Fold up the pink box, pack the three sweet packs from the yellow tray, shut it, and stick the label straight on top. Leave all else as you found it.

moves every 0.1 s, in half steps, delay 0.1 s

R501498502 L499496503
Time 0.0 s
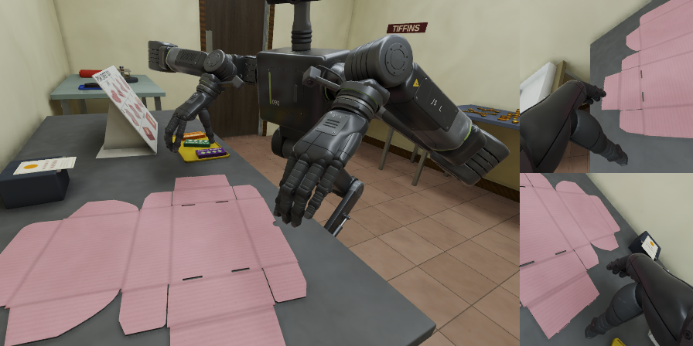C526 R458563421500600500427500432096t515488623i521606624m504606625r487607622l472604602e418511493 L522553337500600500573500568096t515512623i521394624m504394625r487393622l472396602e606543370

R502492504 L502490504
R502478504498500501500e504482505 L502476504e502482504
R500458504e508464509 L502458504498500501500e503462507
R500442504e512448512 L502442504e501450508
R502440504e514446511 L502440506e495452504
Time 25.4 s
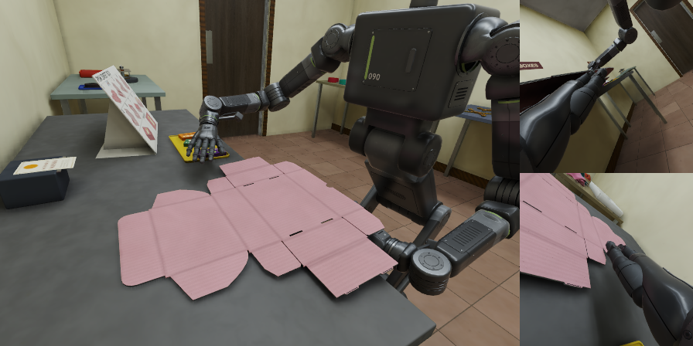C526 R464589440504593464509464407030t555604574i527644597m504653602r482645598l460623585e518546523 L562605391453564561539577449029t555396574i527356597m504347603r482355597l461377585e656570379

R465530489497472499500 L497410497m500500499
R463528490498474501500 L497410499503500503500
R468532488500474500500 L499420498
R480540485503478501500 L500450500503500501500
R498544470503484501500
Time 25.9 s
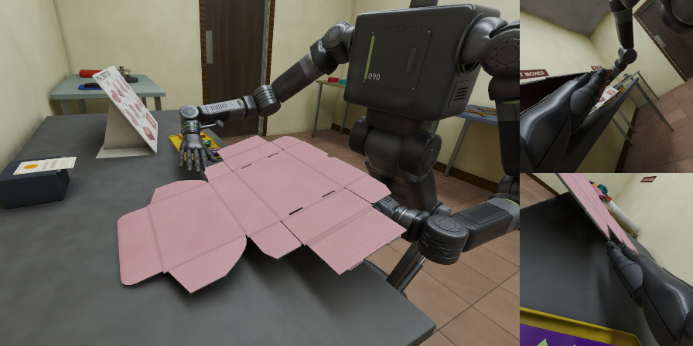C526 R456597437512593465530463412030t555604574i527644597m504653602r482645598l460623585e508546505 L561585391452562562538578451029t555396574i527356597m504347602r482356598l461377585e660568377

R521532438500488500500
R537516410497490499500 Lr500499499
R539506394495492498500
R529506396492494497500
R516504406489496494500 Lr500499499
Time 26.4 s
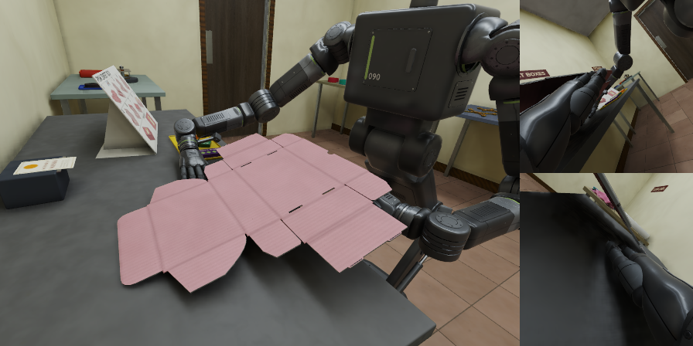C526 R463602416516591463537460416030t555604574i527644597m504653602r482645598l460623585e507549489 L561585391452562562538579451029t555396574i527356597m504347602r482355598l461377585e660568377

R506502428489496496500 Lr500499498
R502500460 Lr500499498
Lr500499499
hold
hold
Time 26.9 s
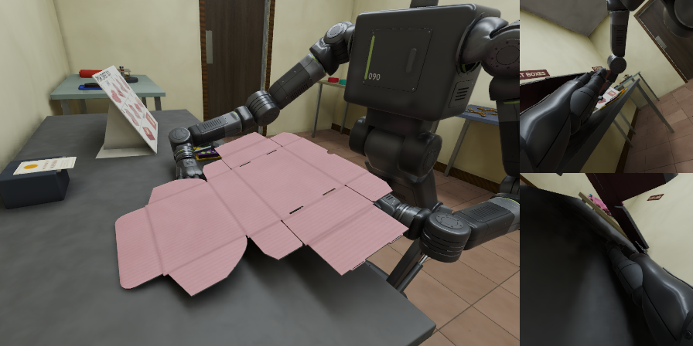C526 R464603406519589459538455419030t555604574i527644597m504653602r482645598l460623585e506548480 L561585391452562562538579451029t555396574i527356597m504347602r482354597l461377585e660568377

Lr500499499
Lr500499498
hold
L501496497r500499498
Lr500501500
hold
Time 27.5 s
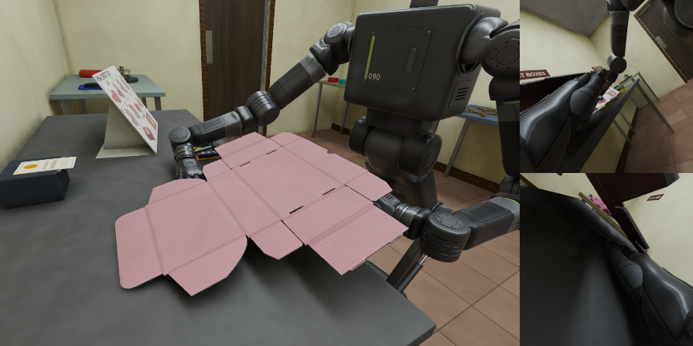C526 R464603407519589459538455419030t555604574i527644597m504653602r482645598l460623585e506548480 L561585391452562562538579451029t555396574i527356597m504347602r482354596l461377585e660568377

Lr500501501
Lr499498498
L500500500
L500528500r500499499
L500564500
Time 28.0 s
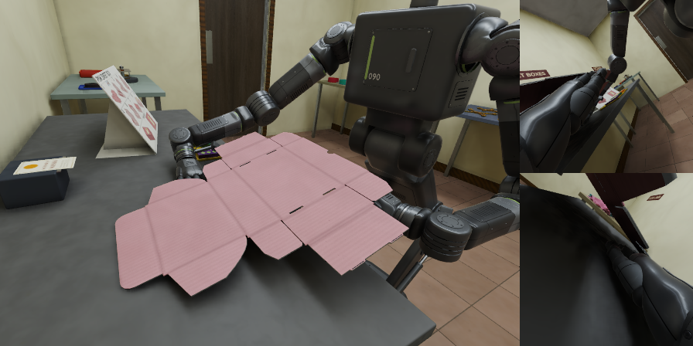C526 R464603407519589459538455419030t555604574i527644597m504653602r482645598l460623585e506548480 L561585391452562562538579451029t555396574i527356597m504347602r482355596l461377585e660568377

L501594502
L503604501r500500501
L507608501497500499500
Rm500500499 L510606502r500501502
L529588507497500497500r500501501
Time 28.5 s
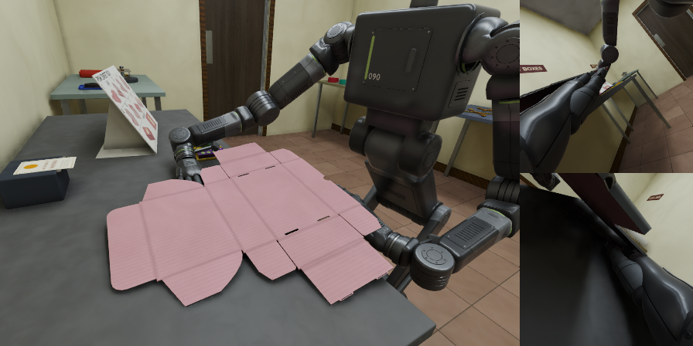C526 R464603407519589459538455419030t555604574i527644597m504653602r482645598l460623585e506548480 L562607391452562562538579451029t555396574i527356597m504347602r483354597l461377585e654570379

Rm500500499 L554566514494502496500
Rm500500501 L587538519493504494500
Rm500499501 L609512520493506494500
Rm500500501 L594468511493506494500e592460501
Rm500501499 L555420496491504493500
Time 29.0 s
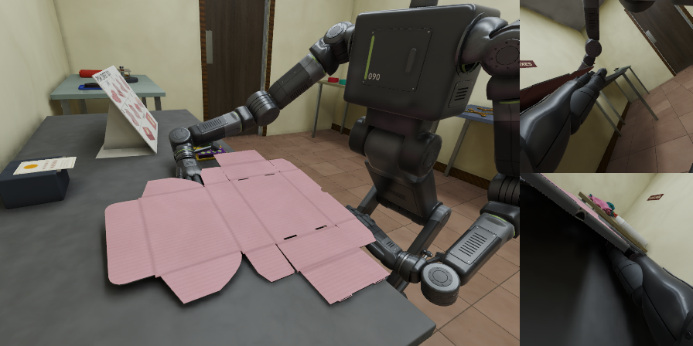C526 R464603407519589459538455419029t555604574i527644597m504652603r482645598l460623585e506548480 L580621395456566560539575446029t555396574i527356597m504347602r483355598l461377585e666566382

L516386487487502490500
R497500499499500498500r500501499 L497376488486500489500
Rm500499500r500500499 L465388489483494486500
Rr500500499 L426410486477490482500
Rm500499500r500501499 L396434482476484480500
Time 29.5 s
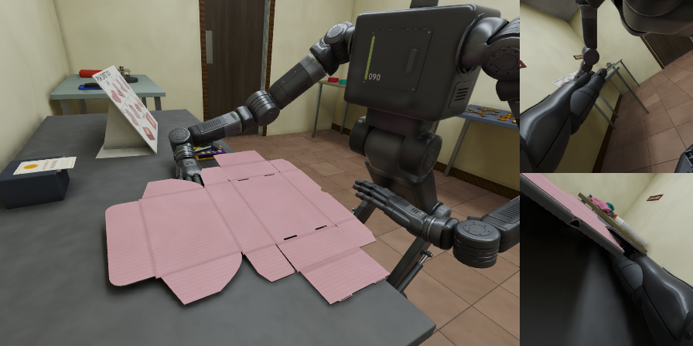C526 R464603407519589459537454419028t555604574i527644597m504650607r482645598l460623585e506548480 L580596392463578550547563438029t555396574i527356597m504347602r483355598l461377585e676559375

R500500500m500504494r500501500 L380448480476480480500e419538459
Rr500499501 L374462485479476483500e399546474
L372470492482472484500e386546488
L375482508485462485500e388546518
L380492526487452486500e398544562
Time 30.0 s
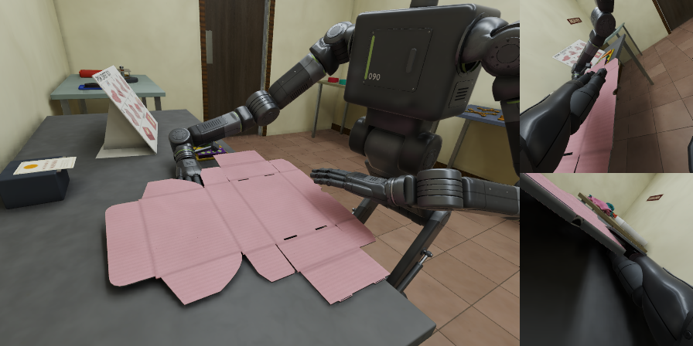C526 R464603407519589459537455419028t555604574i527644597m504650606r482645598l460623585e506548480 L554586388469590530565543438029t555396574i527356597m504347602r483355598l461377586e657567368

L394504546492444491500e424536585
Rm500499500 L410514559495438493500e447524593
Rm500503496 L431520563499440498500e472514595
L445524563501444502500e482506604
L467518545499462503500e492500578
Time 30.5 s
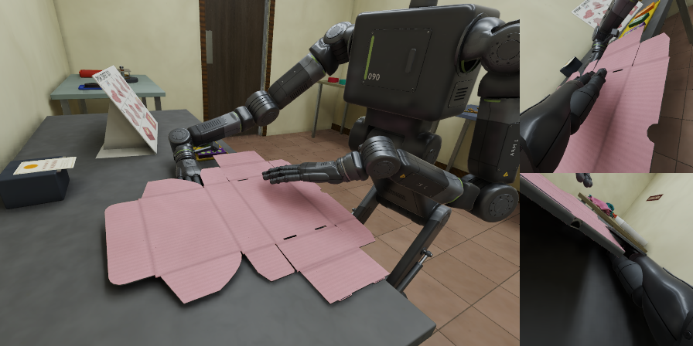C526 R464603407519589459537454419027t555604574i527644597m504648608r482645598l460623585e506548480 L530588398468594510590533472029t555396574i527356597m504347602r483355598l461377586e639575386

L486510523
L498502505500496500500
Rr500501499
hold
hold
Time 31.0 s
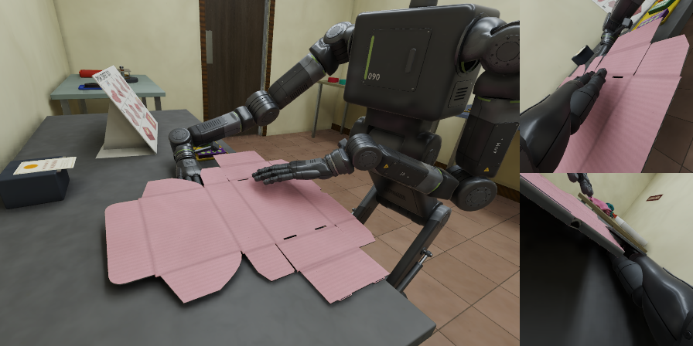C526 R464603407519589459537454419028t555604574i527644597m504650606r482645597l460623585e506548480 L525590403466594504593534488029t555396574i527356597m504347602r483355598l461377586e638575396

hold
L503500501
Rr500499501 L503500501
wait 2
L485510491e488502477
L471522482e476504456
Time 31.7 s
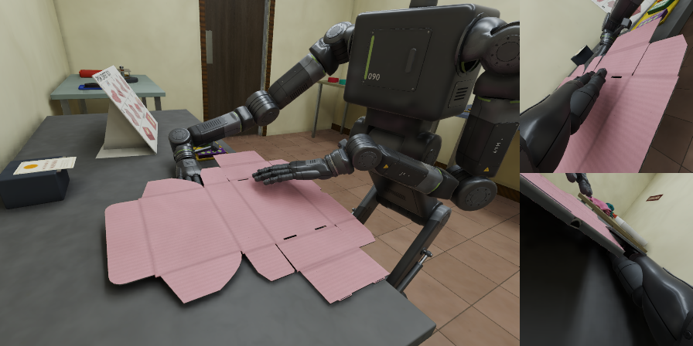C526 R464603407519589459537454419028t555604574i527644597m504650606r482645598l460623585e506548480 L525590403466594505593534488029t555396574i527356597m504347602r483355598l461377585e638575395

L472536481e481504445
L486542489500498500500e494500450
L499544494499498498500e502498455
Ri500501499 L505544496m500501502e503496457
L507544495500500496500m500501502e501496458
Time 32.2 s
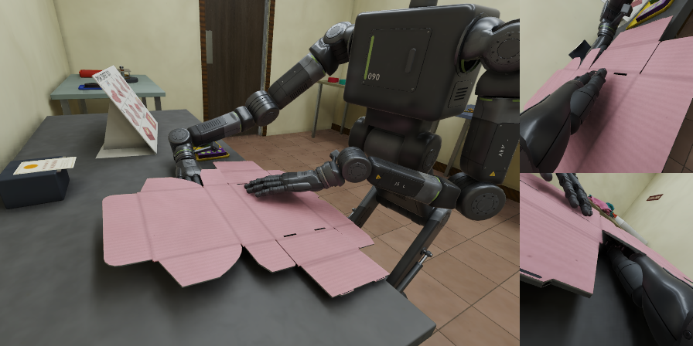C526 R464603407519589459537455419028t555604574i526643597m504650606r482644598l460623585e506548480 L520599401466594504593534489030t555396574i527356597m505345600r483354596l461377586e635575383

L508546492499500494500i500501500e499496461
L508538494500500491500r500504504l499500500
Ri501502497 Li499503504m499505506r499504505
Rt501501498 Li499502503l499501501
Ri501503496 Li500503504m499506508l499502502
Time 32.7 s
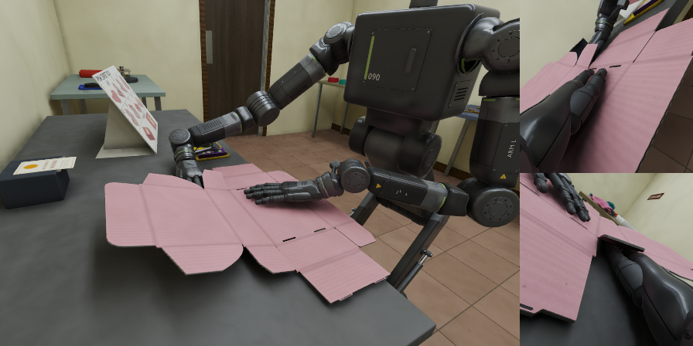C526 R464604407519589459537455419028t555603576i526640601m504650606r482644598l460623585e506548480 L521604400464593504593536488034t555396574i527353592m504341595r482351592l460375583e636574378

Ri501503496 Li500505506m499507509r500506507
Rt500502498i501503495 Lt499499500m500509511r500507508
R505492502t500502498i501504494 L511520500t500499500i500506507m500511513r500507509l500503503
R515492509497502499500t501501498i501507491 L520520506501502487500i500506507m500511513r500507508
R523494514t501501498i501508491 L529520511t501501500i500506507m500512513r500508509l500502503
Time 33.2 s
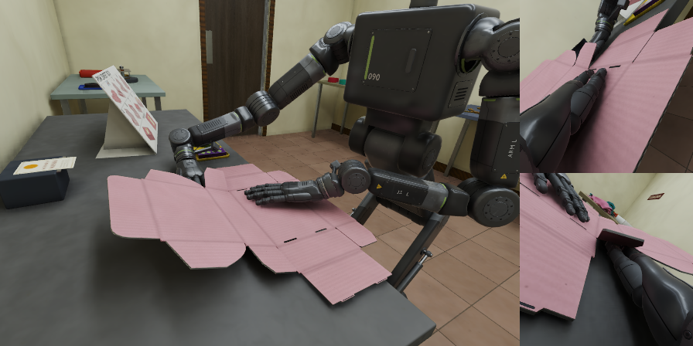C526 R464604407519590459537455419026t556604575i526639601m504650606r482644598l460623585e506548480 L521604400464593504592536488032t555396574i527354593m504343597r482352593l460377584e637574378

R528494519t502500498e519516549 L534520514i500506507r500508509l500502503
R523492512i501506493 L528520510t499500500i500506507m501511512r501508509l500501502
R514492507t500501498 L518520505t499499500i501507507m501511511
Lt499499500i501506507l500499498
Ri501503496 L506522499500502485500t498499500m501511510r501507507
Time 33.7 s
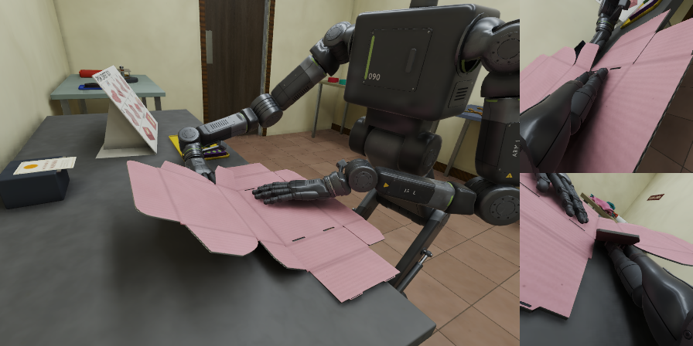C526 R469603410518589459537455419029t557603575i527643596m504650606r482645598l460623585e510552489 L526604402463593504592537488029t556396574i526357597m504346601r482355598l460378587e641574380

Rt500501498 Lt501500500l500498497
Rt499502498 Lt500501500m501510510l500498498
Lt500501500r501506506
Rt498502498i500503497 Lt498499500i501505505l500498497
Rt500501498 Lm501511511
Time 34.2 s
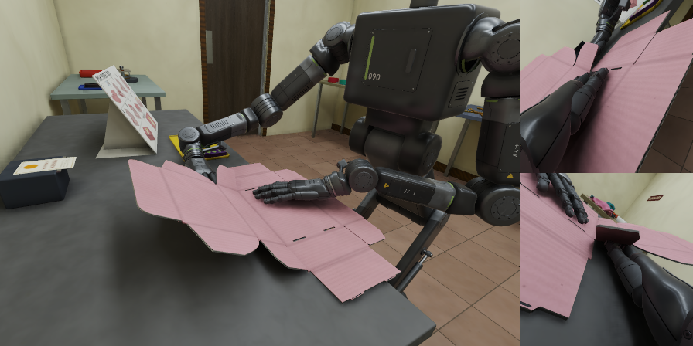C526 R469603410518589459537455419028t557604574i527643597m504650606r482645598l460623585e510552489 L526603402463593505592537487030t558398574i527357597m504347602r482356598l460377586e641573379

R497496493i500503496 Lt499499500r501505506
R486496473499498498500t499501498i501503496
R481494451497496499500t497502499 Lm501510511l500498498
R486490437497496497500 Lt501501500r501505505
R501488436493498494500t496502499 Li501505505r502506506l499498497
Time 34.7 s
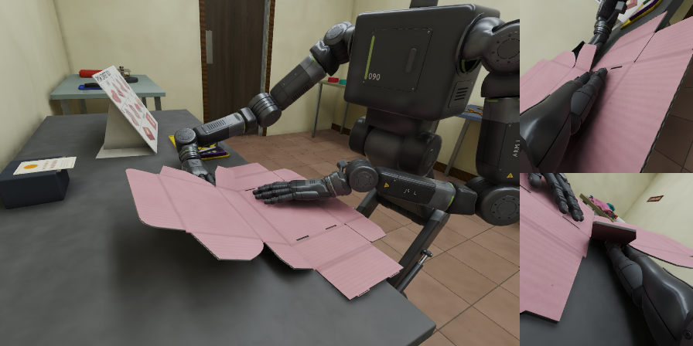C526 R467603406519589458538454420029t558603574i527644596m504650606r482645598l460623585e507550482 L526603402463593504592537488029t556396574i527357597m504347602r482356598l461378587e641573379

R518478442486504493500t497502499 Lt499500500m503509509r502504504
R532470458483504492500 Lr503505505
R536462478491490495500t497503498i499501498m500499500 Li500504505m505509509
R534458494502476499500t499502497i499501499m500503496 L506522504m506510510r502505505l500498498
R529462501511468506500t497502498 Lr501504504
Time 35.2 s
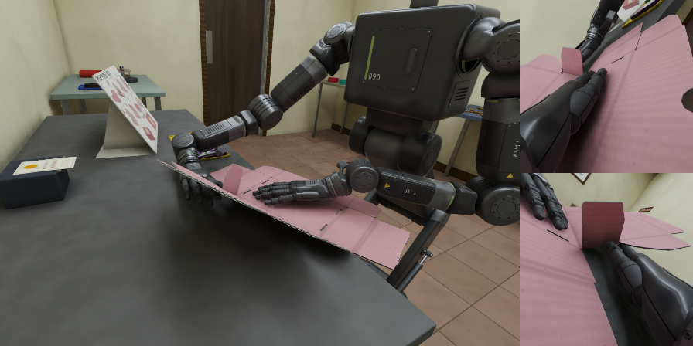C526 R472597395525584451539446426026t554605574i527643597m504648608r482645598l460623585e507549475 L526604402463593504592537489030t555396574i528356597m501346602r483356598l460379587e642573380

R524468505515466509500t497502498 Li499503504m507511510l500498497
R520472506519468514500t500500499i501503496 Li498503503
R521476513522474516500t502499500i502502497 Li498504504m508510510r499504505
R526482526526484519500t503498501i503502497 Li497504504m508511511
R534490538523494518500t502499501i504503496e502510569 Lr498504504l499498498
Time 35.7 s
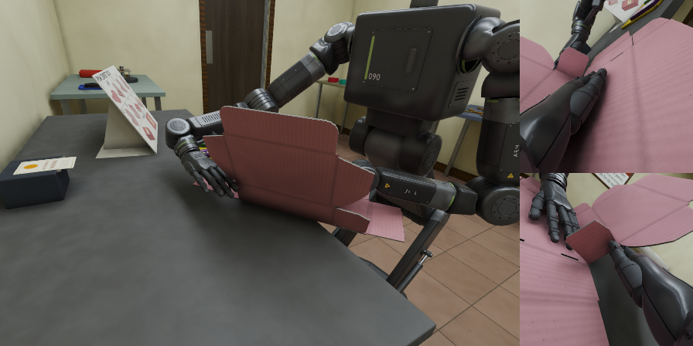C526 R477591397526592470561461431026t552606573i524643598m504650606r482645598l460623585e504545476 L526603402462593505592538488029t555396574i529357598m503347602r485356599l461378587e642573380

R546500545515504513500t503498501e515520589 Li496503503m507510510r497503503
R553510547508510508500t503498501i505503496e527528593 Li496503502m508509509
R555524542502512504500t502499501i508501498e538532582 Li496503501r498502502
R548532531499508503500t504499501i511500500 Li497502500l496499498
R537530519499502503500t503499501i515500500 Li497501500m508508508r499502502l496499498
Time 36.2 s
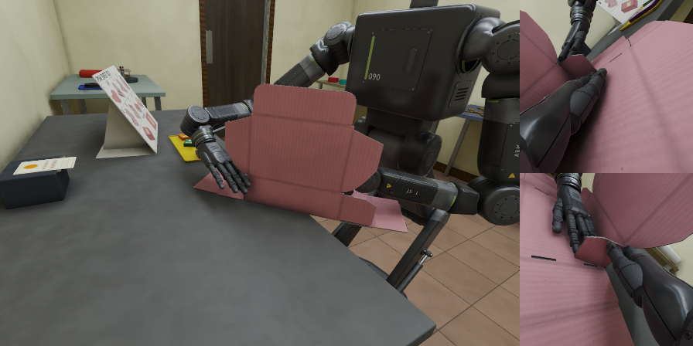C526 R484590407519595477557470424029t554604574i517646592m504650606r482645598l460623585e507549492 L527604403462592505591539487028t555396574i527357598m504348603r482357599l464377586e643573380

R523522503503492507500t503498501i518500501 Li497501500r499501502
R505504482507482512500i519496506 Li498500499r498501501l494499498
R486490463506474515500i520497504 Lm504508508l493500498
R466492447500478509500i519495505 Li499499498m504508508r499501501l492500498
R455500446491488500500t501500499i514495505 Li500501502m504508508r500502502
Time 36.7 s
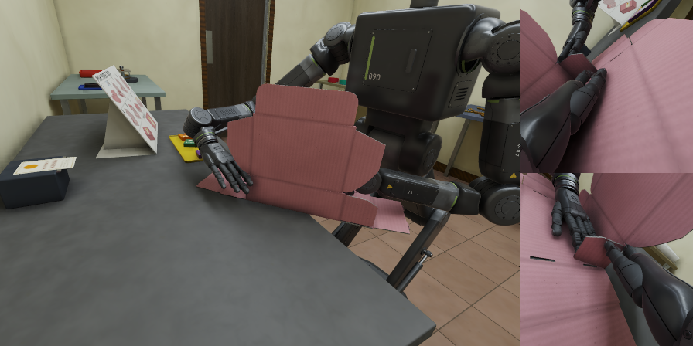C526 R484590405521595477559469425030t557602575i525645594m504650606r482645598l460623585e506548486 L527604403461592504591539487029t555396574i525357595m506346602r481355598l465377584e643573380

R458508459482502493500t500500499i510496503 Li501498499m504509509l492502501
R465514476478514490500i507497502 Li500503504l492502501
R475524487480524489500t501500500i504500500 Li500504505l492503502
R479530492483530490500i501501499 Li501504505m503511511
R478534494486534493500i498503498 Lm503511511r501504504
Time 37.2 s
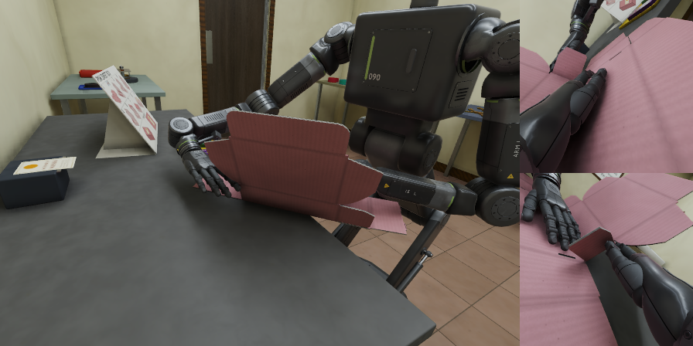C526 R475592396526588461549453426027t558603574i538640600m504650606r482645598l460623585e506549477 L526604402464593504592537487030t555396574i525356595m506345600r482354596l457377583e641574379

R472530506489536496500t497502500i497502498 Li502502503m503511511l497502502
R461516536495532498500i496502498 Li502503504m502511512r501504504l497502502
R451504567501526502500i494502498 Li501504505r500504505l500502502
R445496589505520502500t501500500i492502498 Li501504505m501512512l501500501
R445494594508516503500t501500500e493486564 Lm501511511
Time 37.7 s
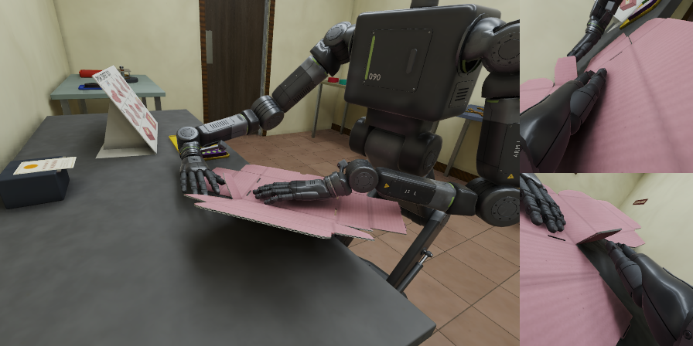C526 R466596404516586451527448419027t556604574i532642598m504650606r482645598l460623585e510553488 L526604402464593505592537487030t555396574i526356596m506345601r482355597l455378585e641574379

R444490596510514502500e488478564 Li501504505l502500501
R449482594512514502500t501500500 Lm500512512l500500501
R464464592516512502500t499500500 Li501505505r500505505l501500500
R482444589519512503500 Ll501500500
R497428580521510504500t499500500 Lm499513512l502499499
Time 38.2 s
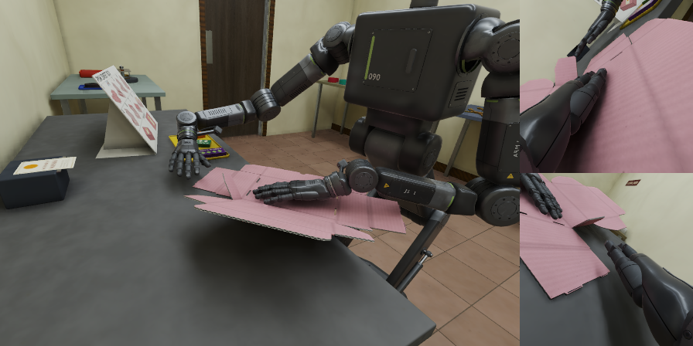C526 R454591428509590458518457412029t557603574i527643597m504650606r482645598l460623585e509547506 L526604402464593505592537487030t555396574i526356597m506346601r482355597l457378585e641574379

R510420572521508504500 Ll503500500
R517420558521504504500t498501500 Lr500504505l502500500
R517434545519502503500t499501500 Li502504504
R512462523512502502500t501500500 Lm499513513
R503486507t501500500
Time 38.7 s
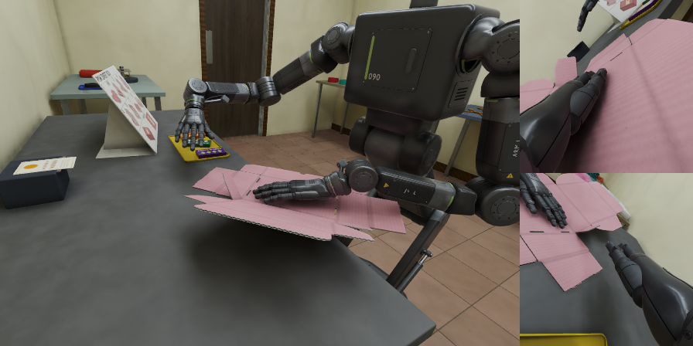C526 R457574444503596474515473405028t556604574i527643597m504650606r482645598l460623585e510537524 L526604403464593505592537487029t555396574i526357597m506346601r482355597l460377585e641574379

Lm498513513
Rt499500500
Rt501500500 Li502504505
Rt499500500 Lr501504504
R498500496
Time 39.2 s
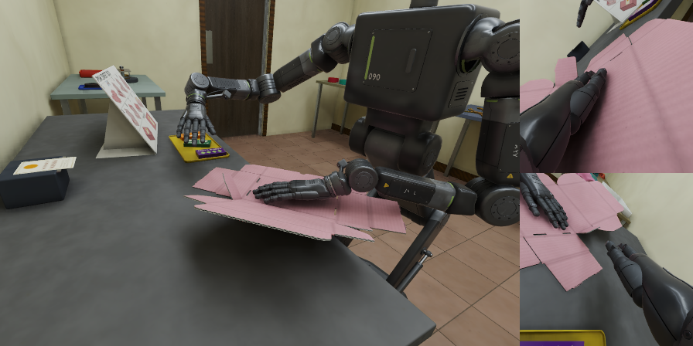C526 R457573445503597474514474405028t556604574i527643597m504650606r482645598l460623585e510537524 L526604403464593505592537487030t555396574i526356597m505346601r482355597l460377585e641574379

R498500494t499500500 Lm497514513
Li502504504
hold
R497500499
hold
hold
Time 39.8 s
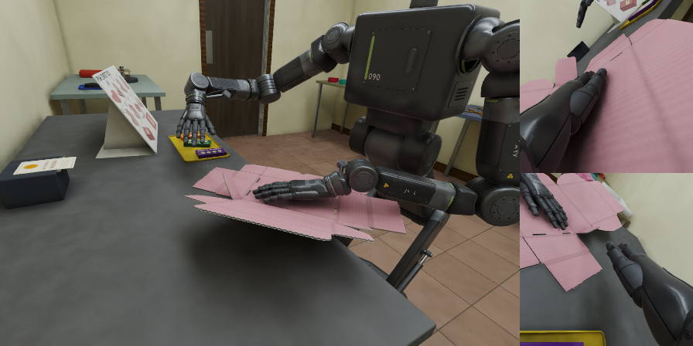C526 R457573444503597474514474405028t555604574i527643597m504650606r482645598l460623585e510537524 L526603403463593505592537487029t555396574i526357597m505347602r482355597l460377585e641574379

Rt506497502i499498503
Rt521476515i497489511m500498501r501497503l501500501 Lm497514513
Rt519447534i495475522m500481513r502487512l502498503
Rt491421544i495468522m500466517r503480516l506492509
Rt446411535m500464513r504475516l510485515 Li503504504
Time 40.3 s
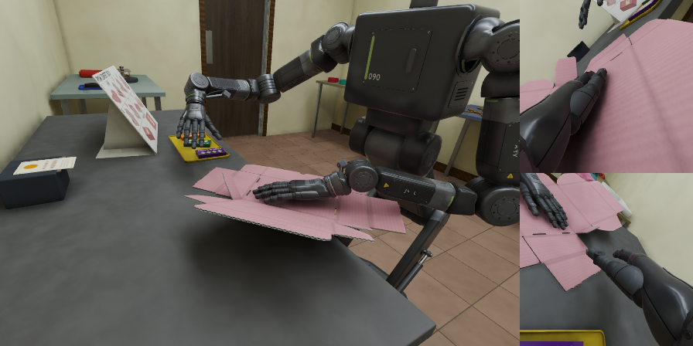C526 R457573444503597474514474405057t574553608i522619618m505629621r484632609l463620589e510537524 L526603403464593505592537487029t555396574i526357597m505347602r482355597l460377585e641574379

Rt444437516i499486506m499480505l510483514 Lm496514513
Rt465465501m499490501r502483507l505490508
Rt489486497m500496500l502496503
R500500496t493500500i500501500m500497500r500493502l501499501
R507500471508508499500t495509501i500496500m500493500r500492501l501495503
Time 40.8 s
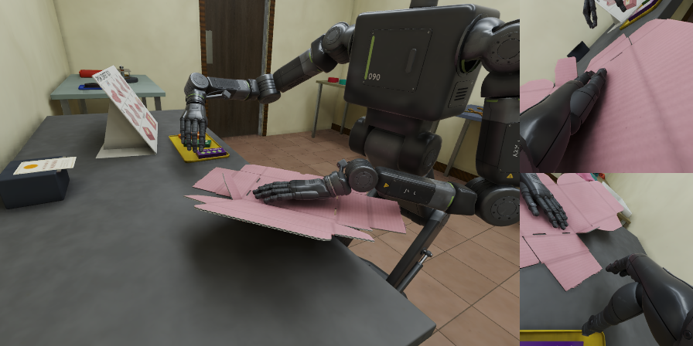C526 R457573444503597474514474405096t519489624i521601626m504606625r488607621l472605602e510537524 L526603403464593505592537487029t555396574i527357597m505347602r482355597l460377585e641574379

R519500437519518498500t496512501i500491500m500488500r500488500l501491505 Lm496514514
R526498410527526497500t499511500i500489500m500488500r500488500l501491504
R528498403530530498500i500490499m500488500r500488500l501491504
R526500404528532499500i500490499m500488500r500488500l500492503 Lm496513513
R526502408527530497500t500503498i500489500m500488500r500488500l500490502 Lm496514513
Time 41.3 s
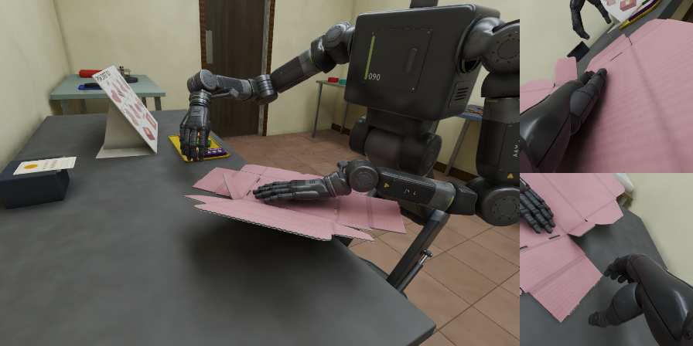C526 R463573426502600494494494400068t515504625i521586625m504588625r488588622l473591609e505538514 L526604403463593505592537487030t555396574i527357597m505346602r482355597l460377585e641574379

R527504407527530497500t500509499i500487500m500488500r500488500l500487501
R527506407528530499500t500512500i500493500m500489500r500489500l500489500
R524516420523526499500t500512500i500495500m500495500r500495500l500493499 L506520498
R518530440519520498500t500501500i500499500r500496500 L506516498
R508544468511512500500t501511499i500492499m500496499r500498500 L506508498
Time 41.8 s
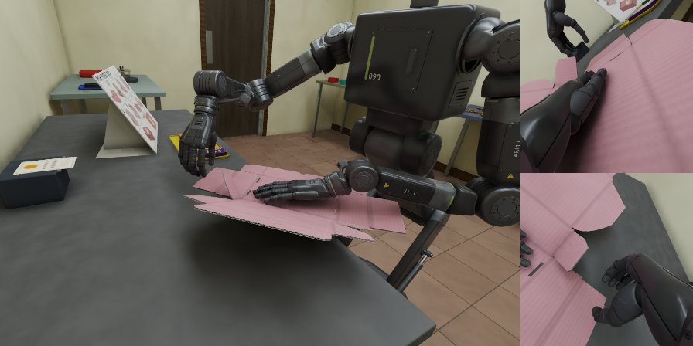C526 R469577407505599514472515405043t515517624i521574625m504575625r488574622l473575609e500541494 L526603402464593505592537487029t555396574i527357597m505346602r482355598l460377585e641574379

R503550488504506500500t500502500i500499500m500498500 L506500498r501503504
R503538501t500504500 L504500498
R503518501t500511498i500496499m500497499 L504504498i502502503m496512511
Rt500499500i500501500m500499500 Li501501502r501502502
Rt500498500m500501500 Li500500501m497510509r501499499
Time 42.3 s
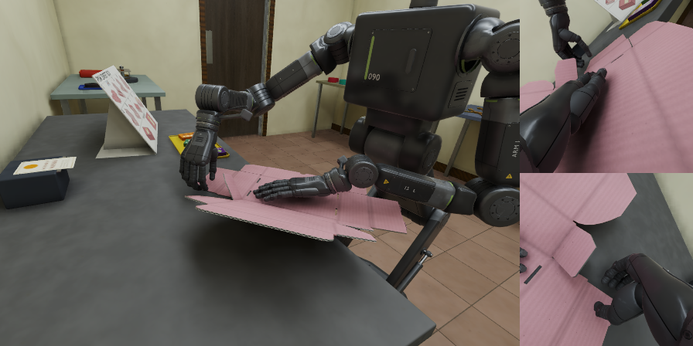C526 R470584406505599516469517406029t516526623i521569625m504571625r488573622l473575609e502543492 L526602403466594505593534487027t555396574i529359600m503349605r483358601l460377585e640574378

Rt499495501i500503501 Li500501501
Li499500500m498509508r500499498
Lr499499498
R500498500 Li499499499m499508507
Li499499498m499507506
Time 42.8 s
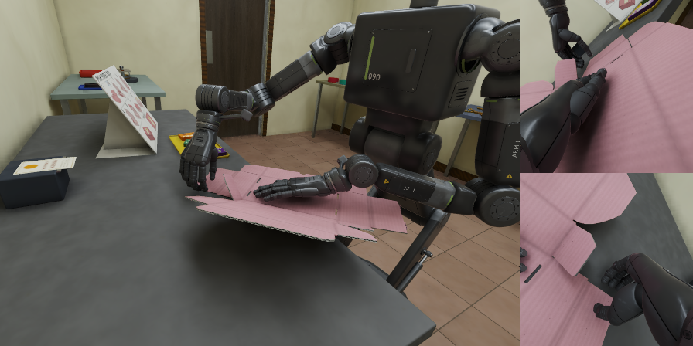C526 R470584406505599516469517406036t515521624i521572626m504573625r488573622l473575609e502543492 L526602403467594505593534487027t555396574i528359600m503349604r482356598l460377585e640574378

Li499499498
Li499499498m500507507
Li500498497m500508508
Lm501507507
R500502500 Li499498496
R502514506 Li499498496m501506506
R506522515500502500500 Li499498496m501506506
R511516530500512500500 Li499498495
R511504541500522500500 Li499497494m501506506
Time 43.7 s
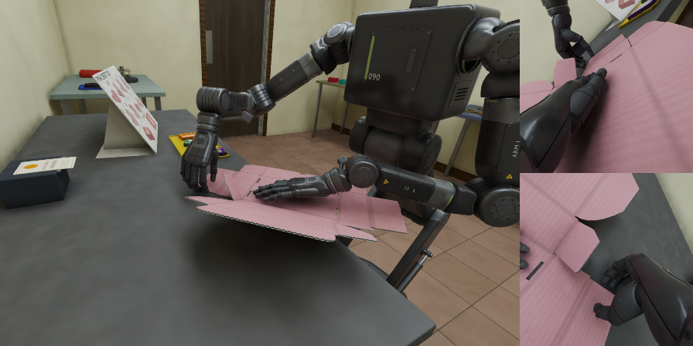C526 R470587408505599516468517407036t515521624i521572625m504573625r488573622l473575609e504544495 L526602402467594505593533487028t555396574i527357598m503348603r482356598l460377585e640574378

R511504545502532499500 Lm501506506
R514504542502540499500 Li500500501
R518504542502544499500 Li500502504
R521504543502542499500
R525504542502542499500m500499500e519504538 Li501501501m499506507
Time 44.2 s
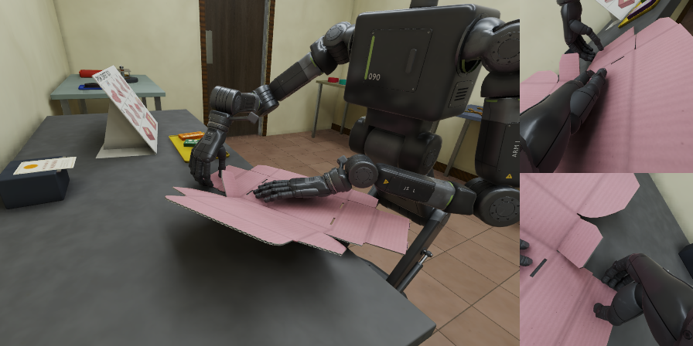C526 R473587417509599513445516418037t515521624i521573626m504573625r488573622l473575609e507546504 L526602402467594505593533487029t555396574i526356596m505347602r482355598l460377585e640574378

R526504541504542498500
R532504538504544498500
R533504536502542499500 Lm499506506
R533504531502540499500
R527498523502534499500i501499499 Lm499506506
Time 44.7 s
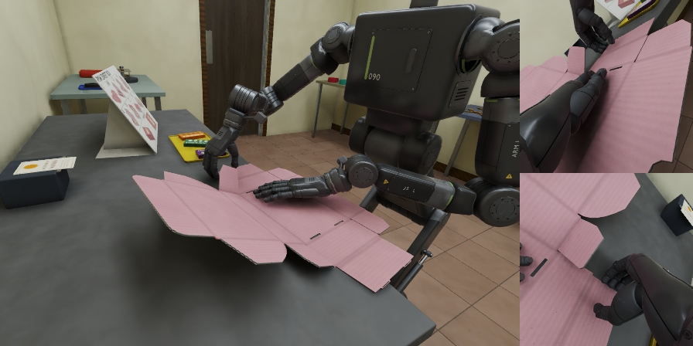C526 R480587427513599509420516443037t515521624i521573626m504572625r488573622l473575609e512548512 L526602402467594505593533487029t555396574i527357597m505347602r482355597l460377585e640574378

R514480511
R499460498502508499500i500499500
R491444493
R492446492i499501500 Lm498506506
R496466495i500501500
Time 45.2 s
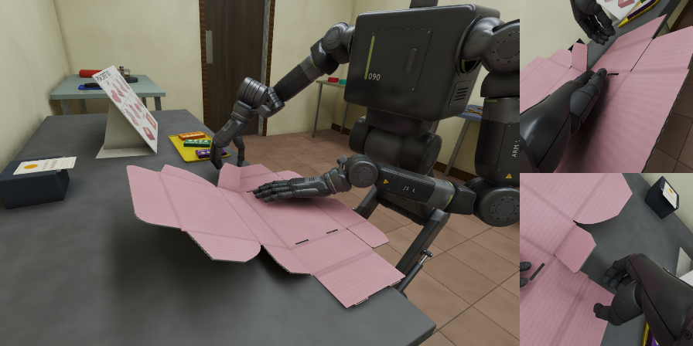C526 R483579429515599507412517456036t515521624i521572625m504572625r488573622l473575609e512547511 L526602402467594505594533487029t555396574i527357597m505347602r482355597l460377585e640574378

R499486498
hold
hold
R491492493494516492500 L501508497
R479484487488530483500 L501510497
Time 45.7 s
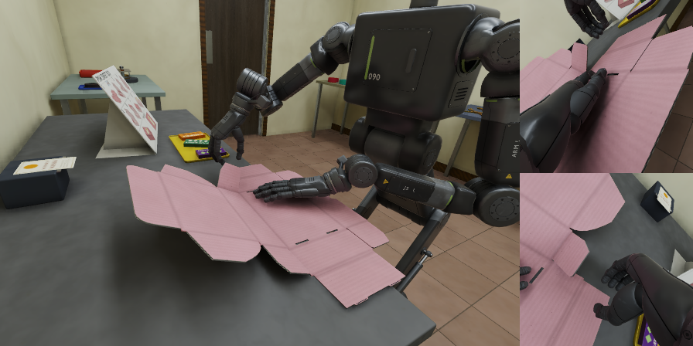C526 R483576429515599507412517456036t515521624i521573625m504572625r488573622l473575609e511547510 L526602403468594505594533487029t555396574i527357597m504347602r482355597l460377585e640574378

R476480484487538480500 L501512497i500500501
R478482484487540480500 L501514497i500501501m499506507
R480482485485540480500 L502514499i500501501
R481482482485540480500 L504514498
R483486481485538480500 L504516498
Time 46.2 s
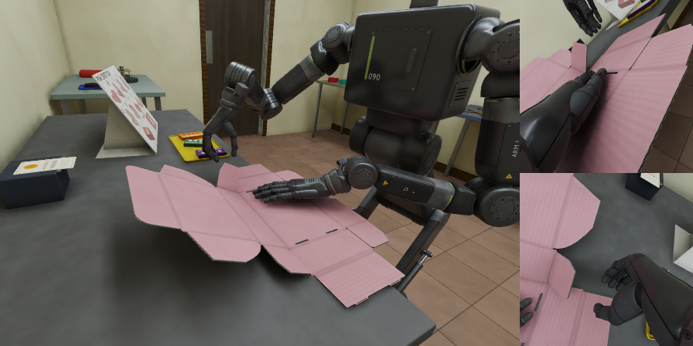C526 R478571425531594487406529484036t515521624i521573625m504572625r488573622l473575609e511550503 L526603403467594505593534487030t555396574i527356596m504345600r482354596l460377585e640574379

R485488480487538480500 Lr501501502
R487490480487538480500 L503518497i500502503m499508509
R491490474487538480500 L503518497r501502503
R496492465485538480500 L504520498i500503504m499509511r501501502
R500496461486538482500 L504520498i500503503m499510511
